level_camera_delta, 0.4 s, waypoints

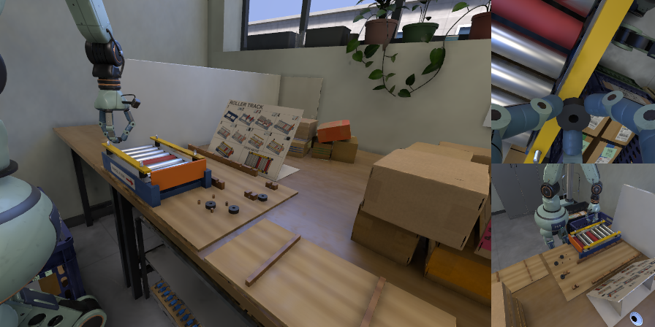R -407 199 723, 1 100 -2, -73 0 -68, 23, tips 0 -18 146, 17 10 146, -18 10 146. Base. Camera 1108, 2 34 94, 100 -6 0

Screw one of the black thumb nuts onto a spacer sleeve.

R421502551500445502485t500509496i488493494m513492493 B500500500
